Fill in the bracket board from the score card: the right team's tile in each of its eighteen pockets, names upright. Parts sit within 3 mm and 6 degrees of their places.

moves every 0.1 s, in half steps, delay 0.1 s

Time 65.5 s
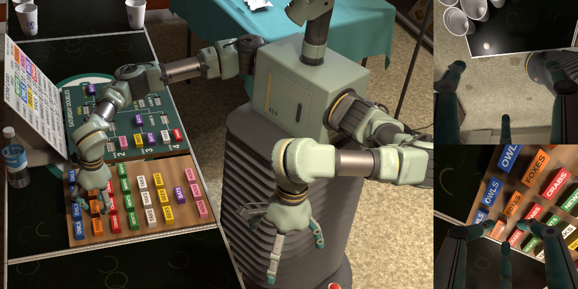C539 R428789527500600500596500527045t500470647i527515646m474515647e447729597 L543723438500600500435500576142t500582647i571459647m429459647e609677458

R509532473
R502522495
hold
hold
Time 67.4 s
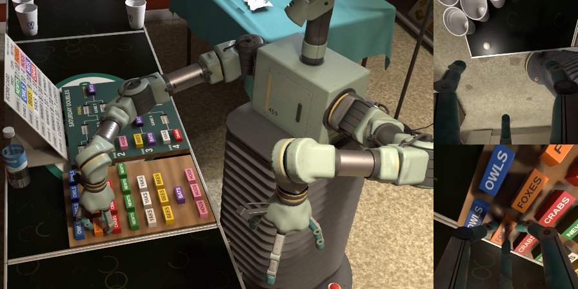C539 R430801521500600500596500528034t500476647i521513647m478513647e451736589 L543723438500600500435500576142t500582647i571459647m429459647e609677458

Rt500508497i494495497m508495497
R501494504m507495497
R501476504t500508497m504495498
R499454509m501495499
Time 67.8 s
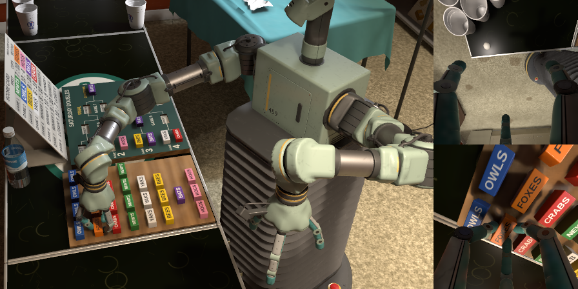C539 R430801521500600500596500528028t500477647i518512645m483513645e451736589 L543723438500600500435500576142t500582647i571459647m429459647e609677458

R495440536499500498500i499495499m500495499
R489440571499500496500i497496498m503496498
R481460606
R476478623499500496500
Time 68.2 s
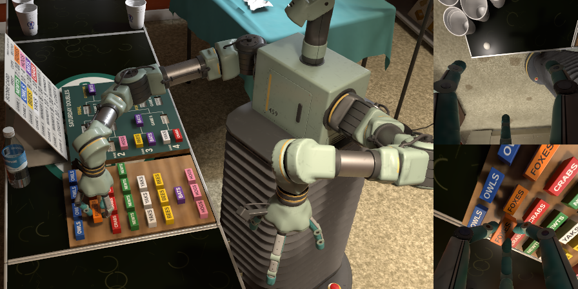C539 R428791529500600500596500528027t500477647i517512645m483512645e448731595 L543723438500600500435500576142t500582647i571459647m429459647e609677458

R475494631500500494500
R477498631500500494500
R476498629500500494500
R476498629498500494500
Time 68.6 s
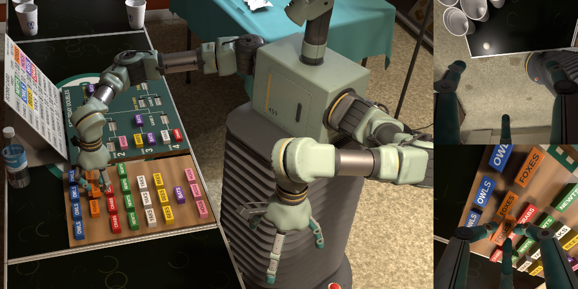C539 R424790552503600499596497528026t500477647i516512644m484512644e444730617 L542722438500600500435500576142t500582647i571459647m429459647e609677458

R475498630498500494500
R475498631498500494500
R475498630500500494500
R476498629500500494500
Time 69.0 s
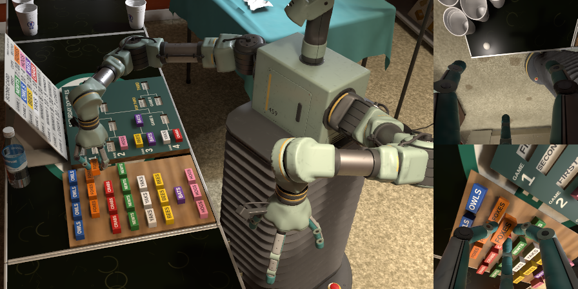C539 R419790576506600497596495528026t500477647i516512644m484512644e445729639 L542722438500600500435500576142t500582647i571459647m429459647e609677458

R478498626500500494500
R477500624
R480506610499500496500
R484516592499500496500
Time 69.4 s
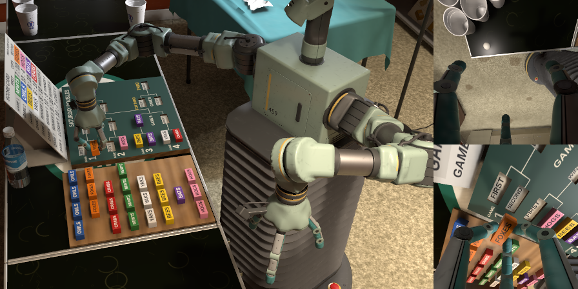C539 R414790598510599497596492528026t500477647i516512644m484512644e449726656 L542722438500600500435500576142t500582647i571459647m429459647e609677458

R491526559500500496500
R494530530
R499522509499500498500
hold
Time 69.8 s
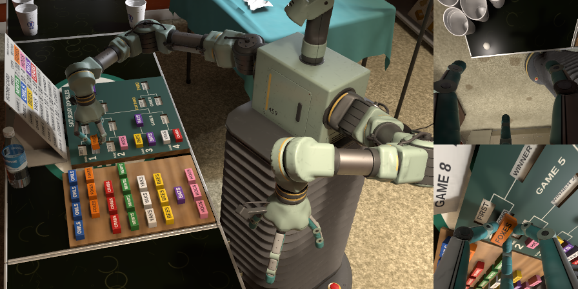C539 R412795609512599497595489528026t500477647i516512644m484512644e452726663 L542722438500600500435500576142t500582647i571459647m429459647e609677458

R503498501500500500500
hold
hold
hold
hold
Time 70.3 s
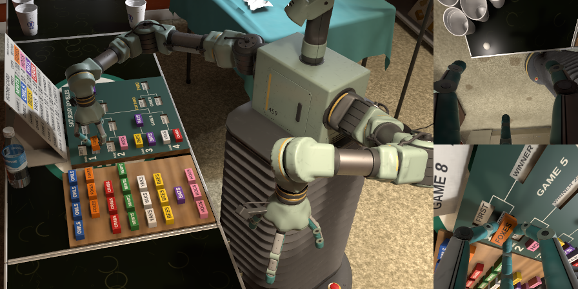C539 R412796609513599496595489528026t500477647i516512644m484512644e453727663 L542722438500600500435500576142t500582647i571459647m429459647e609677458

R503496497
hold
R503496497
hold
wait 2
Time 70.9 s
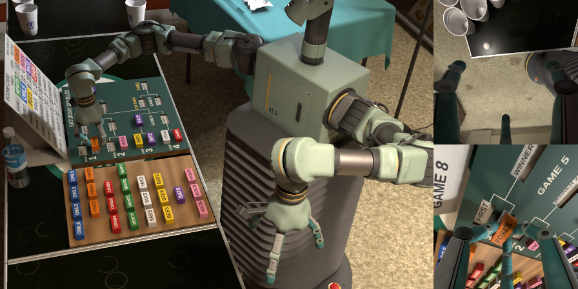C539 R412796608513599496595489528026t500477647i516512644m484512644e452727662 L542722438500600500435500576142t500582647i571459647m429459647e609677458

R502504499500500504500
R503508497500500506500
R504510499
R502506499
R499502503
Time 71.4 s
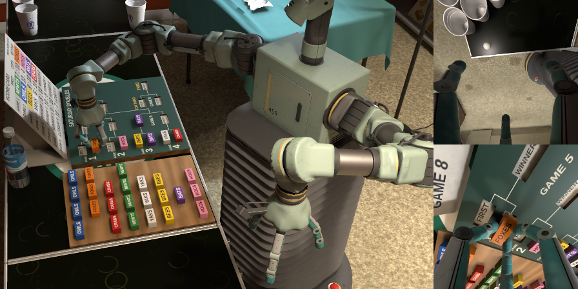C539 R412798608510599497596491528026t500477647i516512644m484512644e453728663 L542722438500600500435500576142t500582647i571459647m429459647e609677458

R495500504501500502500
R500500504501500508500
R503504501503500514500i499496499m501496499
R508506499503500520500t500503498i502497500m498497500
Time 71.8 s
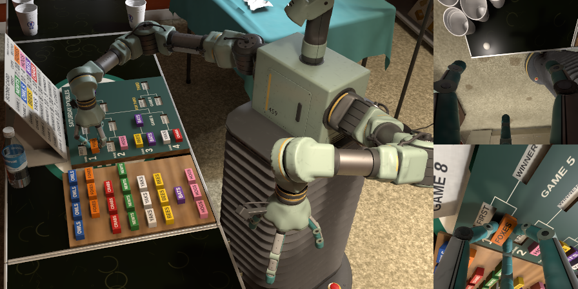C539 R412799608507600497596494528026t500477647i516513644m485513644e453728664 L542722438500600500435500576142t500582647i571459647m429459647e609677458

R510508498505500524500t500497500i507500502m493500502
R507506497503500518500t500493500i510502502m490502502
Rt500493500i510502502m490502502
Ri508502501m491502501
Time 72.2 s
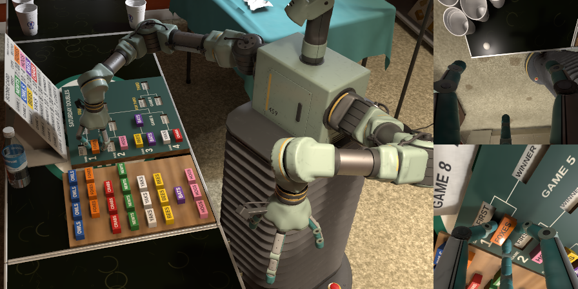C539 R413800608496600500596504528034t500474647i521513646m480513645e454728666 L542722438500600500435500576142t500582647i571459647m429459647e609677458

Rt500499500i506502501m492502501
Ri505502501
R503498503m495502502
R503482503
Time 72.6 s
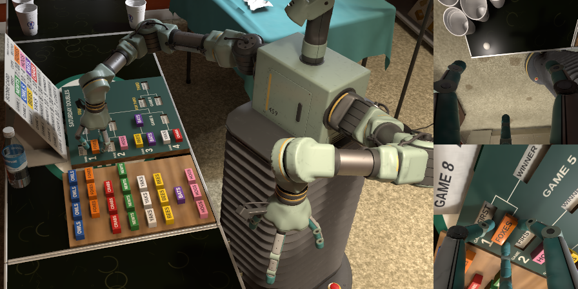C539 R413800608495600499596505528045t500470646i527515646m473515646e454728666 L542722438500600500435500576142t500582647i571459647m429459647e609677458

R507464497
R526454477i499500500m500501500
R549456454499500498500i497499500m503499499
R569472433500500496500
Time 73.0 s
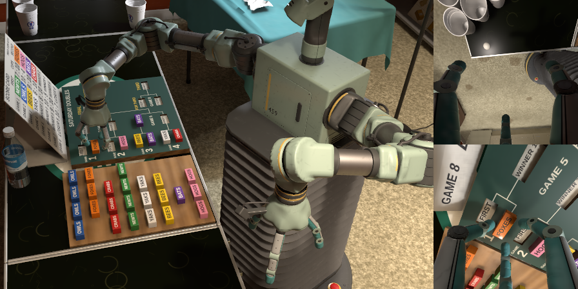C539 R414795607495600499596505528049t500470646i529516647m470516647e454726667 L542722438500600500435500576142t500582647i571459647m429459647e609677458

R577486421
R582496417500500496500
R581498420m501500500
R572500432500500496500
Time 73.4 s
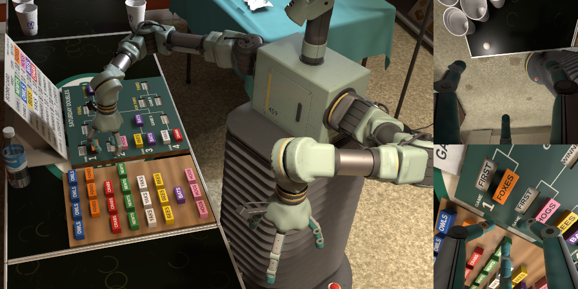C539 R429792592497600500596503528045t500470646i527515647m473515647e451728658 L542722438500600500435500576142t500582647i571459647m429459647e609677458

R560504443
R540510463500500496500
R524516478
hold
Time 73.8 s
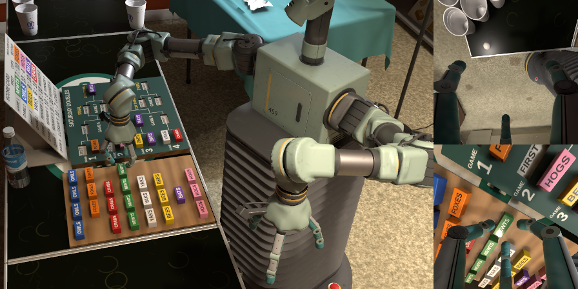C539 R438793582499600500596501528045t500470646i526515647m473515647e449730652 L542722438500600500435500576142t500582647i571459647m429459647e609677458

R504506499
hold
hold
hold
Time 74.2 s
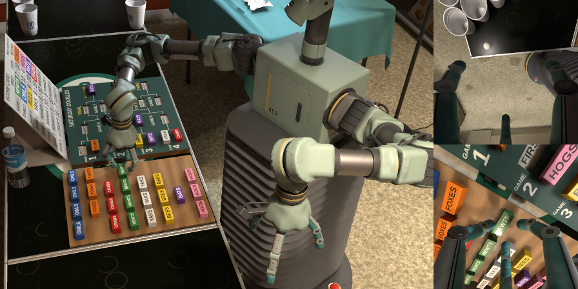C539 R439795582500600500596500528045t500470646i527515647m473515647e449732651 L542722438500600500435500576142t500582647i571459647m429459647e609677458

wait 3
R501498502
hold
hold
R501514502
R498528501t500504500i496498500m503498500
R500532500t500505500i495497500m504498500
R500524500t500505500i495497500m504498500
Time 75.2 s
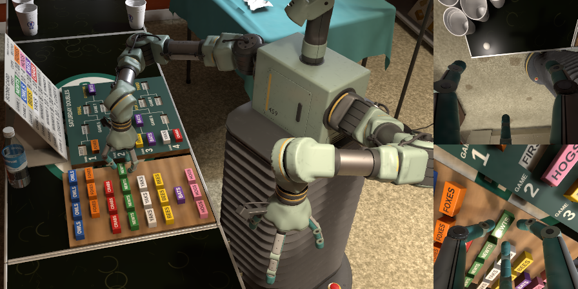C539 R439798582500600500596500528043t500471646i526515647m474515647e449733651 L543722438500600500435500576142t500582647i571459647m429459647e609677458

R501512502t500505500i495497500m504498500
Rt500501500m504497500
Rt500502499i498498499m502499499
Rt500505498i494496497m505497498
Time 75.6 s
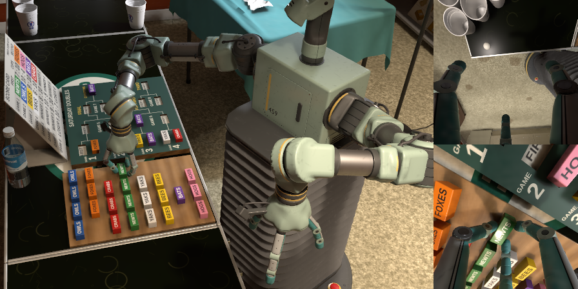C539 R439801582500600500596500528033t500475647i520512647m479513647e449734651 L542722438500600500435500576142t500582647i571459647m429459647e609677458

Rt500507497i493495496m505496497
R501494502t500508497i494495497
R503478501i498495499m503495499
R499460503t500507498m501496499
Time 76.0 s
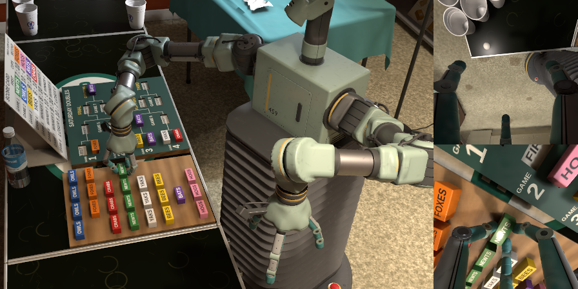C539 R439801582500600500596500528027t500476646i516511645m482512645e449734651 L542722438500600500435500576142t500582647i571459647m429459647e609677458

R482444513499500498500i500495499m501495499
R459440528499500496500
R434454547498500494500
R417474557497500493500
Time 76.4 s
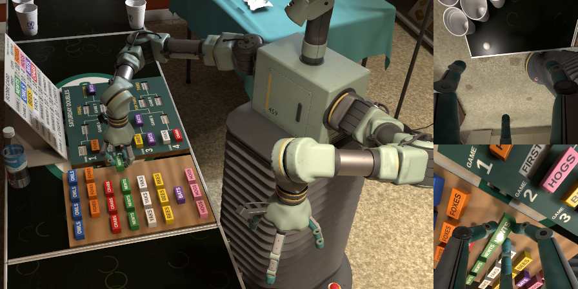C539 R435793584501600500596499528027t500475647i516511645m483511645e449730653 L543722438500600500435500576142t500582647i571459647m429459647e609677458

R407492564499500492500i501494499m500495499
R403496565499500492500
R407498564498500494500
R412500561498500494500
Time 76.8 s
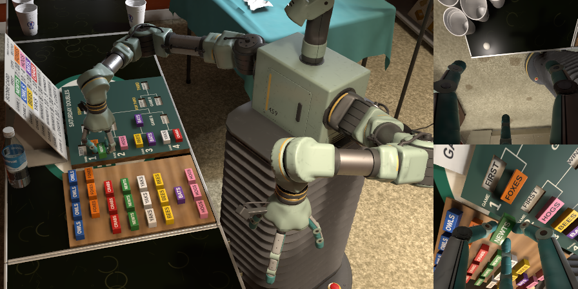C539 R419790594506600499596495528027t500475647i516510645m483511645e450727657 L542722438500600500435500576142t500582647i571459647m429459647e609677458

R424510553498500494500t500508497i501495500m499495500
R441520542498500494500
R464526524499500496500
R485526512499500496500
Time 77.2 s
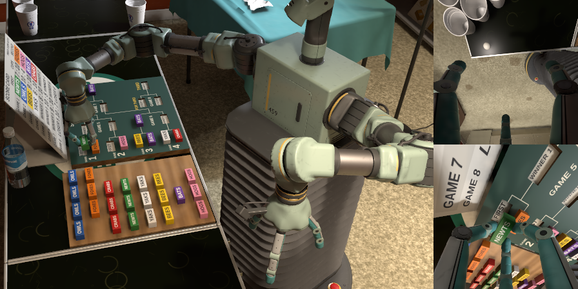C539 R405792604511599497596491528028t500475647i517510646m482511645e449727655 L542722438500600500435500576142t500582647i571459647m429459647e609677458

R497518503
hold
hold
hold
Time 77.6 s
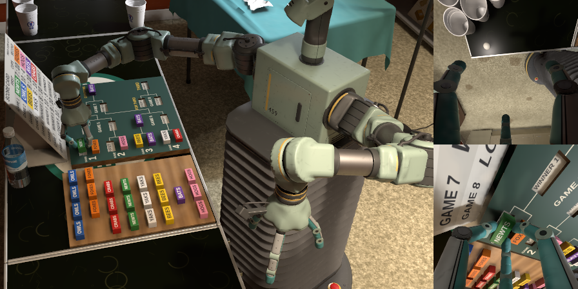C539 R402796606513599496595489528027t500475647i516510646m482511646e449728653 L542722438500600500435500576142t500582647i571459647m429459647e609677458

hold
hold
R504502500500504500500
R506506500498508501500
R506508500
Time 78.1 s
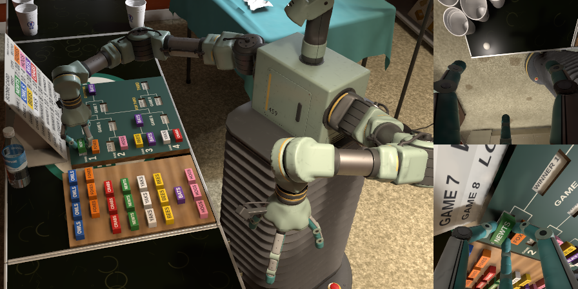C539 R402797605512599496596489527027t500475647i516510646m482511646e449729653 L542722438500600500435500576142t500582647i571459647m429459647e609677458

R504506500498504501500
R499502503
R495498504
R499500503501500504500
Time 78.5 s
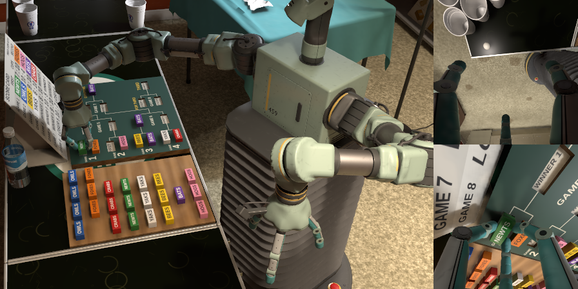C539 R403798606512599494596490524027t500475647i516510646m482511646e449729654 L542722438500600500435500576142t500582647i571459647m429459647e609677458

R502504499505500509500t500506497i500496499m500497499
R506506498507500512500t500502499i500499500m500499500
R506508498509500512500t500499500i501500500m499500500
R506504498t500498500i502501500m498500500
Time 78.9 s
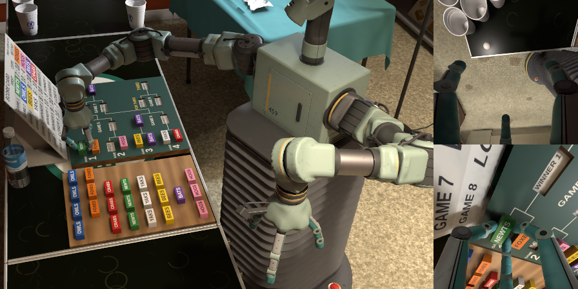C539 R403799606507600497597494524028t500474647i516511646m483512646e449730655 L543722438500600500435500576142t500582647i571459647m429459647e609677458

R504500499t500497500i504501500m496501500
Rt500496500i504502500m495502500
Rt500496500
Rt500496500i502501500
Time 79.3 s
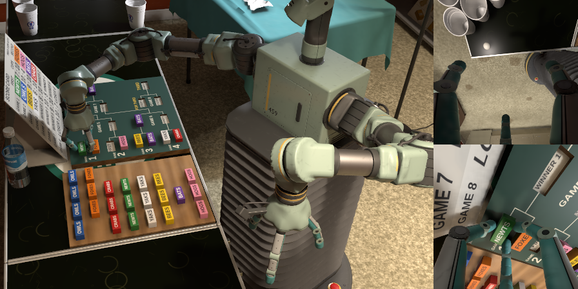C539 R403800605505600499597495524036t500471647i520512646m479514646e450730655 L542722438500600500435500576142t500582647i571459647m429459647e609677458

Rm499500500
Rt500497500i503501500m498500500
R502484499t500498500i505503500m497501500
R504462499t500500501i505503501m497501501
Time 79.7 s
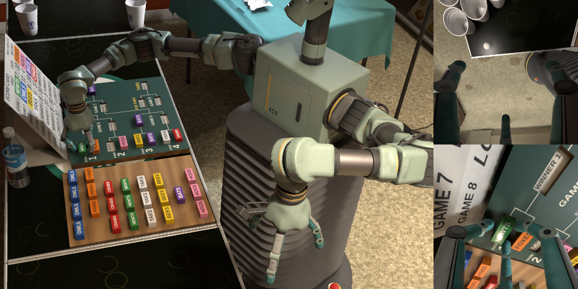C539 R403800605505600499597495524041t500467646i522513646m477514646e450730655 L542722438500600500435500576142t500582647i571459647m429459647e609677458

R506452472t500503500i504502501
R512458431501500502500
R516474391501498502500
R518486373
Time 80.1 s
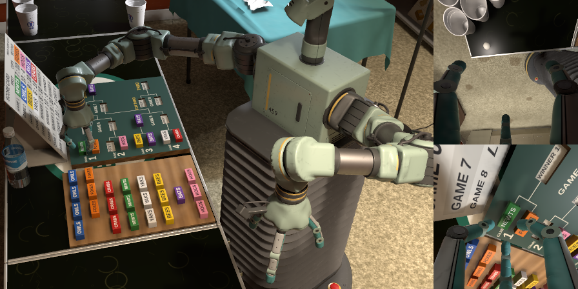C539 R404793598505600499597496524045t500469647i526515647m474515647e448728653 L542722438500600500435500576142t500582647i571459647m429459647e609677458

R518494369501498502500
R520496368500498504500
R521496370
R521496370500498504500
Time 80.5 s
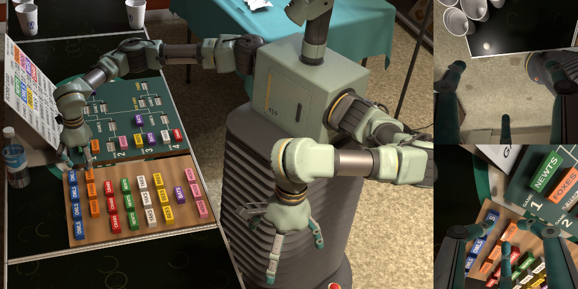C539 R407792574503600500597497525045t500469647i527515647m474515647e444729636 L542723438500600500435500576142t500582647i571459647m429459647e609677458

R519496371
R519498371499498503500
R518498380499498503500
R517498393500498504500
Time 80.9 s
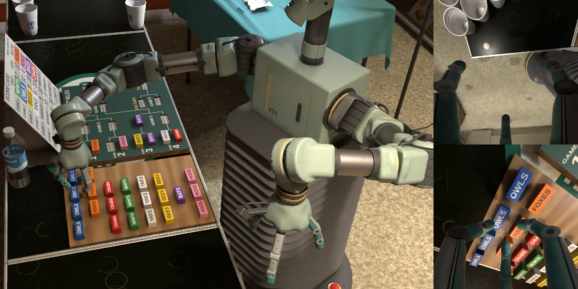C539 R410792550502600500596498526045t500469647i527515647m474515647e444729614 L542723438500600500435500576142t500582647i571459647m429459647e609677458

R512504420
R509514450499498503500
R505516479
R504510494
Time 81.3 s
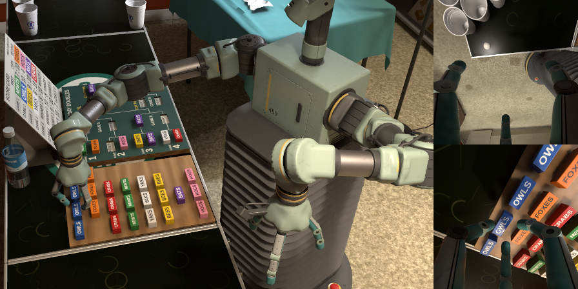C539 R412794536500600500596500528045t500469647i527515647m474515647e447730597 L543723438500600500435500576142t500582647i571459647m429459647e609677458

hold
hold
hold
R501514502
R503530501t500504500i496498500m503498500
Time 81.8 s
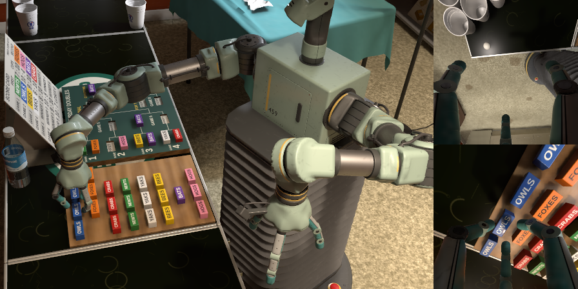C539 R412795535500600500596500528045t500469647i527515647m474515647e447731597 L543722438500600500435500576142t500582647i571459647m429459647e609677458

R503534501t500505500i496497500m504497500
R503524501t500505500i496497500m504497500
Rt500505500i495497500m504497500
Rt500501500i499500500m501500500
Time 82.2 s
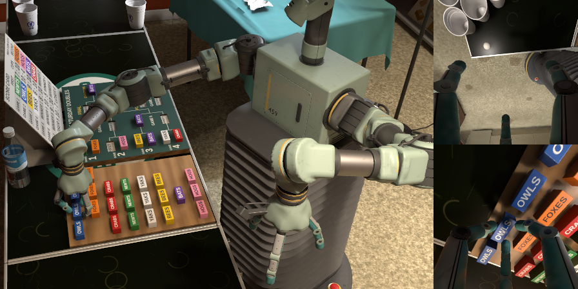C539 R412800535500600500596500528036t500474647i523513647m477513647e448734596 L543723438500600500435500576142t500582647i571459647m429459647e609677458

R501498502t500503498i496498498m504498498
Rt500506498i494496497m507496497
Rt500506498
R501494504t500506498i496496498m504495498
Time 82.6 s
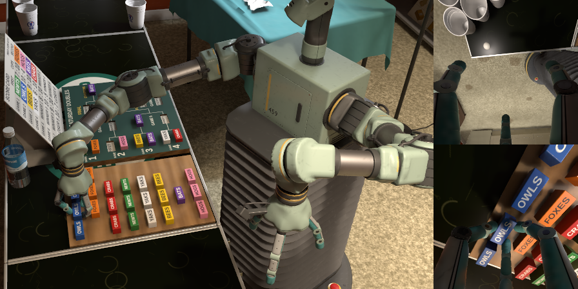C539 R412801535500600500596500528031t500475646i519512646m481512646e448734596 L543723438500600500435500576142t500582647i571459647m429459647e609677458

R501474504t500507498i498496499m501495499
R504454509i499495499
R508440538t500506498i497496499m503496499
R515442572499500498500
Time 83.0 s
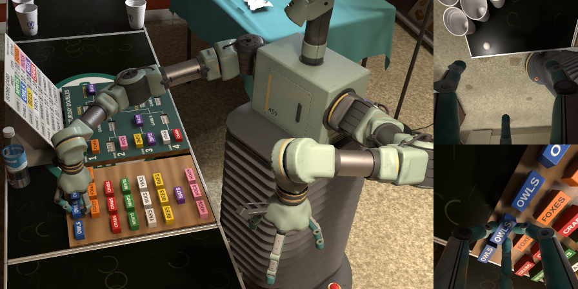C539 R413796536500600500596500528028t500476647i517511645m483511645e447731600 L543723438500600500435500576142t500582647i571459647m429459647e609677458

R517460607499500496500
R521480623500500494500e488502625
R522496631500500494500
R522498631500500494500
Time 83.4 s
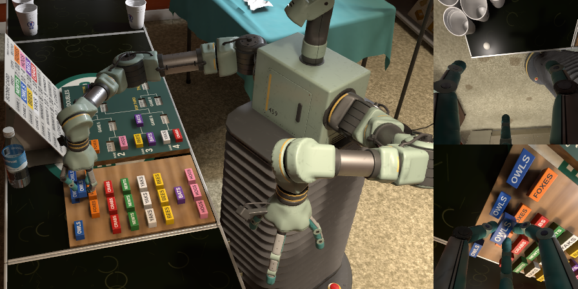C539 R415790552501600499596499528027t500475647i516511645m484511645e444729617 L543722438500600500435500576142t500582647i571459647m429459647e609677458

R522498631499500492500
R525498632499500492500
R523498633499500492500
R522498631498500494500
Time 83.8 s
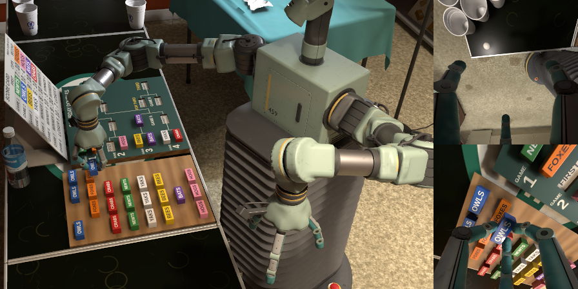C539 R419790575505600498596496528027t500475647i516511645m484511645e445729641 L542722438500600500435500576142t500582647i571459647m429459647e609677458

R521498629498500494500
R523500626500500494500
R519508612500500494500
R518516592500500494500
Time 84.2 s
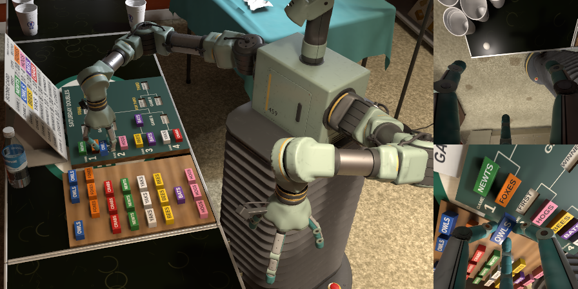C539 R423790599509600497596493528027t500475647i516511645m484511645e452727662 L542722438500600500435500576142t500582647i571459647m429459647e609677458

R512526560498500494500
R507528529
R502520510499500498500
hold
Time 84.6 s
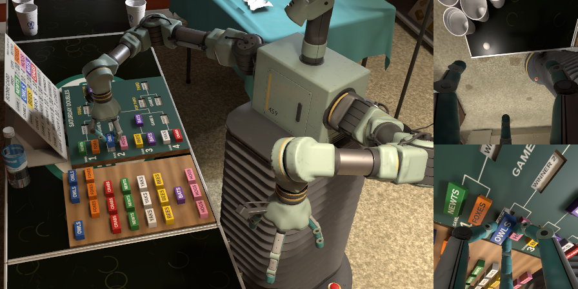C539 R425795612512599496595490528027t500475647i516511645m484511645e458725672 L542722438500600500435500576142t500582647i571459647m429459647e609677458

hold
hold
R504502499498500501500
R504506499497500503500
R503508501
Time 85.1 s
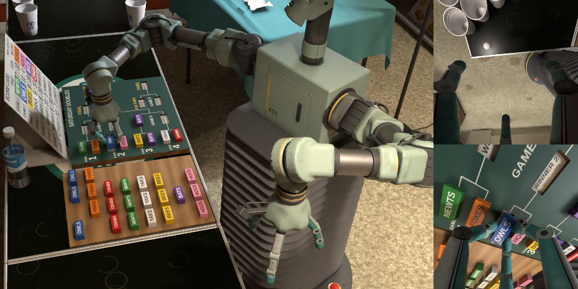C539 R425796612512599496595489528027t500475647i516511645m484511645e458726672 L542722438500600500435500576142t500582647i571459647m429459647e609677458

R501504502
R499500503
R497500503i498496498m501495498
R499502503501500504500
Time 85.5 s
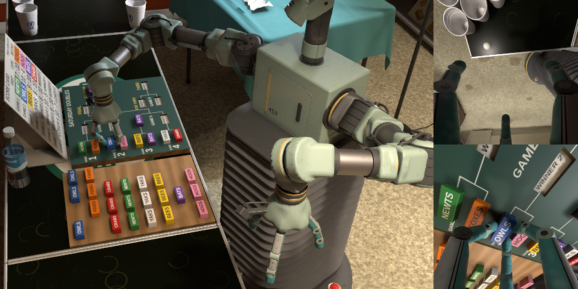C539 R425798612511599495596491528027t500475647i516511645m484511645e458726672 L542722438500600500435500576142t500582647i571459647m429459647e609677458

R502504499505500507500t500505498i499497499m501497499
R506506498508500510500t500502499i500499500m501499500
R507508497509500512500t500499500i501500500m500501500
Rt500498500i502501500m498501500
